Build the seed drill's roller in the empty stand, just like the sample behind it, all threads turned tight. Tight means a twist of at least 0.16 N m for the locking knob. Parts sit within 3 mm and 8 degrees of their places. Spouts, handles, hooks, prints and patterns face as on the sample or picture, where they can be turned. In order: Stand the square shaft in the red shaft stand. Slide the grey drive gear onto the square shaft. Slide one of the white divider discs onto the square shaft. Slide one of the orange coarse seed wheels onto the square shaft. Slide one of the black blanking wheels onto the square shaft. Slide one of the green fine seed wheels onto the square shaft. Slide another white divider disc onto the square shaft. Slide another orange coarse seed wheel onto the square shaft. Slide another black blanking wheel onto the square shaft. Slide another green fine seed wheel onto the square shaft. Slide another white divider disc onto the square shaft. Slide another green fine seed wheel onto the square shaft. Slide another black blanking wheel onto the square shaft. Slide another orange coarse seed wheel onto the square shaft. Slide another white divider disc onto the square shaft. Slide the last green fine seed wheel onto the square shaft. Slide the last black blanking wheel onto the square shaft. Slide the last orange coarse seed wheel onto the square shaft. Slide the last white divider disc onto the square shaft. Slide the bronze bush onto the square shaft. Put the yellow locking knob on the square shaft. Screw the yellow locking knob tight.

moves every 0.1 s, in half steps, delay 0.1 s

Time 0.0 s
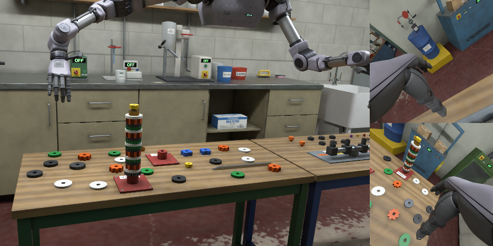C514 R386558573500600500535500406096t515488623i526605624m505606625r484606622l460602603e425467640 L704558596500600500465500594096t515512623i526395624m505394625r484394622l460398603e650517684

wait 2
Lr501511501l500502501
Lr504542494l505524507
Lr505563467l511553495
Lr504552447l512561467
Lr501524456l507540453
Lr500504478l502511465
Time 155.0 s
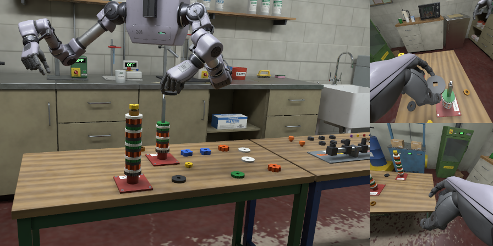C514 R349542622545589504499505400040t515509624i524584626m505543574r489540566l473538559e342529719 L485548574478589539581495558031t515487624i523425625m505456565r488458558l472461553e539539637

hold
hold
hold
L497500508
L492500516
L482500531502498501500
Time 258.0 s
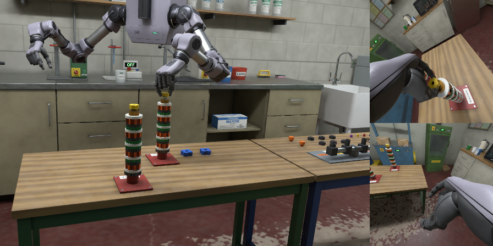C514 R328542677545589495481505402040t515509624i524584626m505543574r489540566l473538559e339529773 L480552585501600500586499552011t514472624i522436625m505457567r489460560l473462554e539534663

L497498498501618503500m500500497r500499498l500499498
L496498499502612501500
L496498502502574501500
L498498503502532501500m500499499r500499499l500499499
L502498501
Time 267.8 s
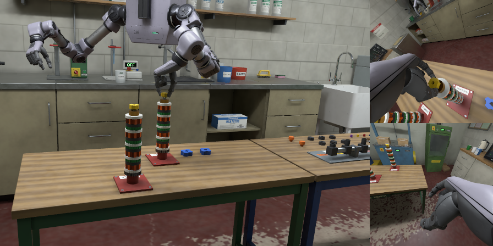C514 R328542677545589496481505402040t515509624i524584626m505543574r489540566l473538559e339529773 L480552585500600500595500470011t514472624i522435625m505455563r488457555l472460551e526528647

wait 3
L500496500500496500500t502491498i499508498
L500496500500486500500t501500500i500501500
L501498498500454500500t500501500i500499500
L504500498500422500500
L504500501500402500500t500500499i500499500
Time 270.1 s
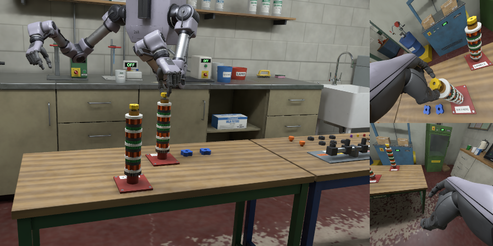C514 R328542677545589496481505402040t515509624i524584626m505543574r489540566l473538559e339529773 L481552586500600500436500577020t515478624i523429626m505456574r489460566l473462560e488548670

hold
hold
L500502500
hold
L500502500
hold
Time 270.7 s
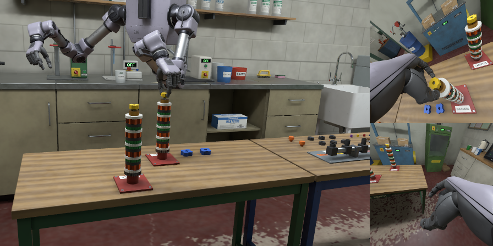C514 R328542677545589496481505402040t515509624i524584626m505543574r489540566l473538559e339529773 L481552587500600500436500577020t515478624i523429626m505456574r489460566l473462560e487548670

hold
L500500500500504500500t500497500i500503500
L500500500500508500500t500496500i500505500
L500500500500510500500
L500500500500516500500t500497500i500505500
L501500498500550500500t500497500i500505500
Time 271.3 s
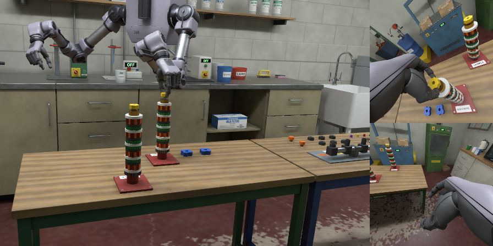C514 R328542677545589495481505402040t515509624i524584626m505543574r489540566l473538559e339529773 L481552586500600500442500582014t515475624i522434626m505456574r489460566l473462560e489549671

L502502497500590500500i500501500
L504500498500612500500i500504499
L499500497499618502500t500491498i499511497m500500498r500500498l500500498
L498500496501618503500t501485496i499517494m500500497r500500497
L498500499502622501500t501483495i499517493m500500497l500500497
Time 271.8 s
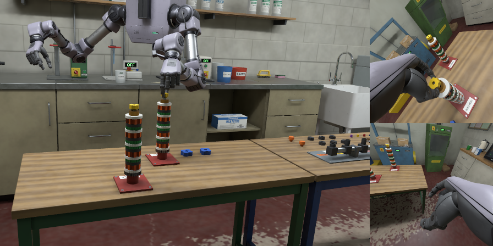C514 R328542677545589495481505402040t515509624i524584626m505543574r489540566l473538559e339529773 L481553585501600500529500596013t515474624i522436626m505456573r489460564l473462558e522546670

L497498501502620501500t502482495i499518494m500500497r500500497
L497498501502618504500m500500497r500500497l500500498
L498498499502618504500m500500497l500500498
L498498499501620503500m500500497r500500497l500500498
L497498498501620503500
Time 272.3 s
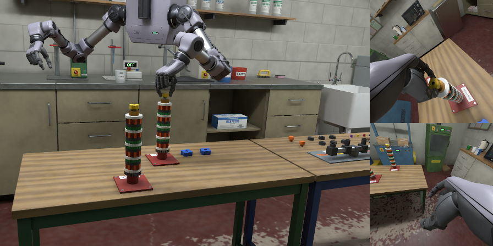C514 R328542677545589495481505402040t515509624i524584626m505543574r489540566l473538559e339529773 L480553585501600500597499523012t514473624i522436626m505456568r489460560l473462555e538530657

L496498499501612503500m500500497r500499497l500499498
L497498501502572501500
L499498502502530501500t504483496m500500497l500499498
Lr500499499l500499498
hold
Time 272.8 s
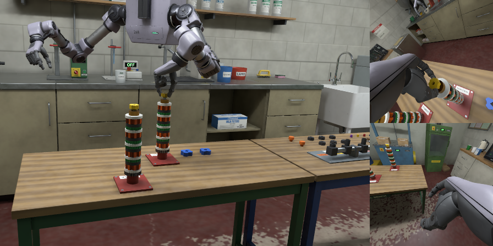C514 R328542677545589496481505402040t515509624i524584626m505543574r489540566l473538559e339529773 L480553585499600500595501470012t514473624i522436626m505456564r488459557l473461552e526528648

Lt504483495m500499499r500499499l500499499
hold
L500498500
L501496498
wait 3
L500498500501496498500t502491498i499509497
L500498500501486498500t499500500i500501500
L501498498498454499500t500501500i500499500
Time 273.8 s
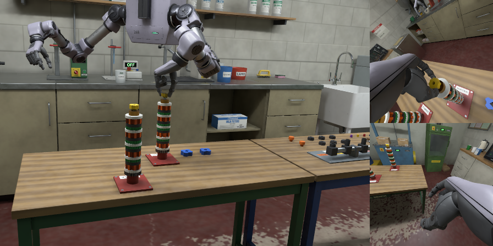C514 R328542677545589496481505402040t515509624i524584626m505543574r489540566l473538559e339529773 L480552585500600501596500472013t514474624i522436626m505455563r488458556l472460551e527528648

L504498498498420499500
L504500501500402500500t501501500i500499500
L503502502500396500500
L502500501499398502500t501505500i501495500m500500501r500500501
L502500501499400502500i501493499m500501505r500501505l500501504
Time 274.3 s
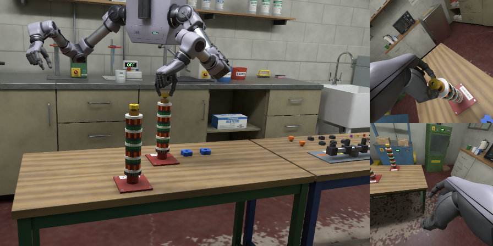C514 R328542677545589496481505402040t515509624i524584626m505543574r489540566l473538559e339529773 L480552585501600501590499544016t514475624i522433626m505455563r488458556l472460551e540532661

L502500501499398502500t500503500i500495499m500500506l501502505
L501502503498398499500i500499500m500500506r500501505l501502506
L501502503498396499500t500499500i500501500m500500506r500501505l500501504
L499502504501396498500m500501505r500501505l500500503
L501500506501396498500l500500502
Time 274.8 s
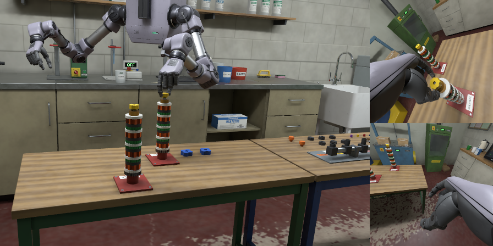C514 R328542677545589496481505402040t515509624i524584626m505543574r489540566l473538559e339529773 L481552585499600500531501595022t515479624i523428626m505456571r489459562l473463557e524545669

L499502504501396498500
L497502505502396497500
L495502504502404497500
L496500502502438497500
L499502502501474498500
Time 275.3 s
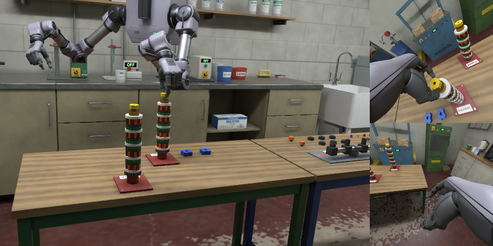C514 R328542677545589495481505402040t515509624i524584626m505543574r489540566l473538559e339529773 L481552586499600499440500580021t515478624i523429625m505457574r489460566l473463559e488549670

hold
hold
L497500501
hold
hold
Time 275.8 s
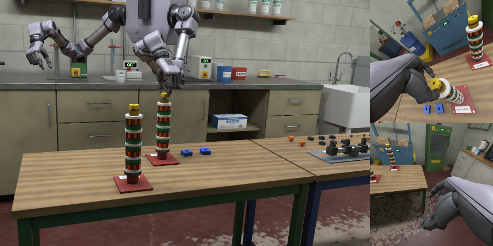C514 R328542677545589495481505402040t515509624i524584626m505543574r489540566l473538559e339529773 L481552586500600500436500577021t515478624i523429625m505457574r489460566l473463559e488548670

L497502501
hold
hold
hold
L502500501500504500500t500498500i500501500
L502500501500508500500t500495500i499505500
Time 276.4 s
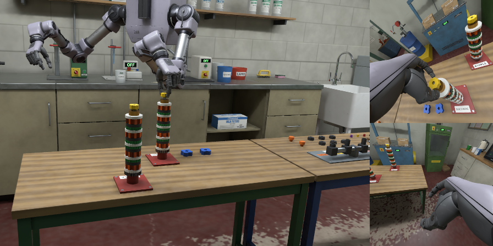C514 R328542677545589495481505402040t515509624i524584626m505543574r489540566l473538559e339529773 L481552587500600500436500577020t515478624i523429625m505457574r489460566l473463559e487549670

L501500498500510500500
L501500498500518500500t500496500i499505500
L501500498500552500500t500496500i499505500
L501500498500590500500t500501500i500503500
L502500497500612500500t501494498i500506498
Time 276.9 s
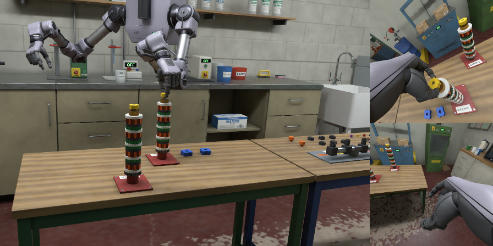C514 R328542677545589495481505402040t515509624i524584626m505543574r489540566l473538559e339529773 L481552586500600500460500592013t515474625i522434626m505457574r489460566l473463559e498550672

L501500496500618500500t501488497i499512496m500500497r500500497l500500498
L499500497502618501500t501481495i499516494
L497498498502620501500t501482495m500500497r500500497l500500497
L496498499501620503500m500500497r500500497
L497498501502620504500i499516495m500500497l500500498
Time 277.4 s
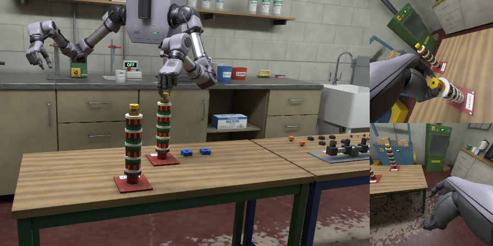C514 R328542677545589495481505402040t515509624i524584626m505543574r489540566l473538559e339529773 L480553585502600500558499581011t514472624i522435625m505457571r489460563l473462557e535538665

L498498499502616504500m500500497r500500497l500500498
L497498498501618503500t504484496m500500497r500499497l500500498
L496498499501618503500
L497498501502612501500m500500497r500499497l500499498
L497496501502574501500
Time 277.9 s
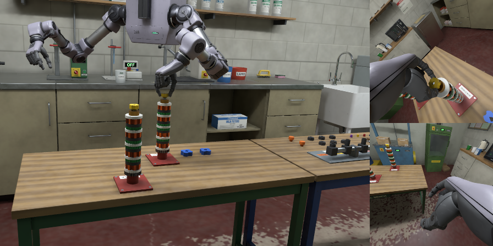C514 R328542677545589496481505402040t515509624i524584626m505543574r489540566l473538559e339529773 L480553585500600500600500492011t514472624i522435625m505457566r488459558l473462554e530529650

L497498501502532501500
Lt503483495m500499498r500499499l500499498
L500498500
hold
hold
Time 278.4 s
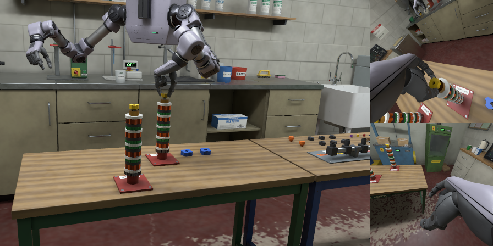C514 R328542677545589496481505402040t515509624i524584626m505543574r489540566l473538559e339529773 L479553585500600500595500470012t514473624i522435625m505456563r488458556l472461551e526528647

hold
L503498499
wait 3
L500498500500496500500t501492498i499508498
L500498500500486500500t499500500i500501500
L501498498500454500500t500501500i500499500
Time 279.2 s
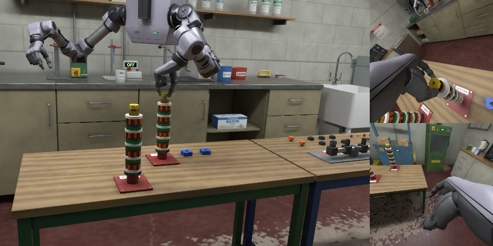C514 R328542677545589496481505402040t515509624i524584626m505543574r489540566l473538559e339529773 L480553585500600500596500472012t514473624i522435626m505456563r488458556l472461551e527528648

L504498498500420500500
L504500501500402500500t501501500i500499500
L503500502500396500500i500499500
L502500501500398500500t501505500i501496500m500500501
L502500501497398501500t501504500i501495499m500501505r500502505l500501504
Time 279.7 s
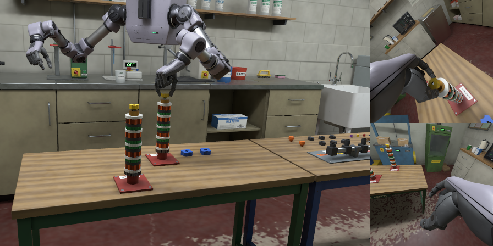C514 R328542677545589495481505402040t515509624i524584626m505543574r489540566l473538559e339529773 L481552585501600501590499544016t514475624i522432626m505456563r488458556l472461551e541532661

L501502503497400501500m500502507r500502506
L501502503500398500500i500499500m500501507r500502507l500500506
L501502503500398500500m500500506r500500505l500501505
L501500503501398498500m500499504r500500504
L501500506501396498500m500499503
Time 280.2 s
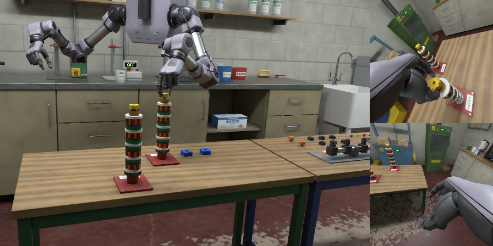C514 R328542677545589496481505402040t515509624i524584626m505543574r489540566l473538559e339529773 L481552585499600500523501597021t515478624i523429626m505457572r489460564l473462558e517548671

L499502504502396497500l500500501
L498502503502396497500m500500501
L495502504502404497500
L495500504502438497500
hold
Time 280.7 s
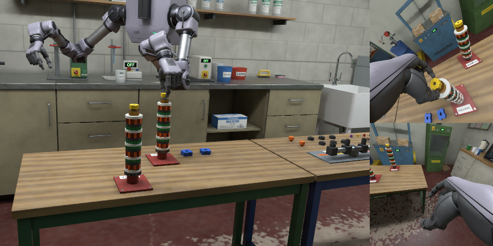C514 R328542677545589495481505402040t515509624i524584626m505543574r489540566l473538559e339529773 L481552586499600500440500580021t515479624i523429626m505456574r489460566l473462559e489549670

L500502500501496498500
L500502500
hold
hold
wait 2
L500502500
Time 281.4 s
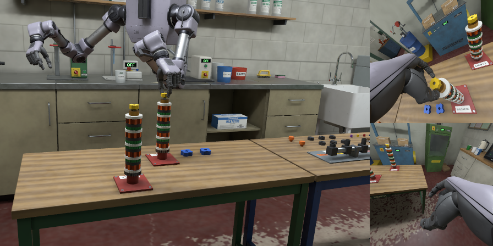C514 R328542677545589496481505402040t515509624i524584626m505543574r489540566l473538559e339529773 L481552587500600500436500577021t515479624i523429626m505456574r489460566l473462559e488548670

hold
hold
hold
L500500500500504500500t500497500i499504500
L500500500500508500500t500495500i499505500
L500500500500510500500i499505500
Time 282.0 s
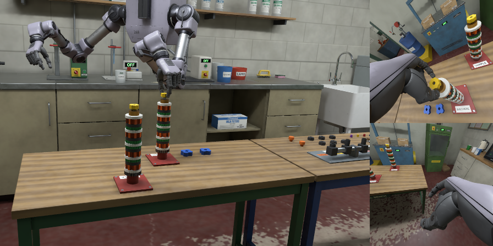C514 R328542677545589496481505402040t515509624i524584626m505543574r489540566l473538559e339529773 L481553587500600500438500579017t515476624i522432626m505456574r489460566l473462559e488549670

L500500500500516500500t500496500i499505500
L499500497500552500500t500496500i499506500
L501500496500590500500t501498499i500503499
L502500497500612500500t501492498i499509497m500500498r500500499l500500499
L501500498500616500500t501485496i499514495m500500497r500500497l500500497
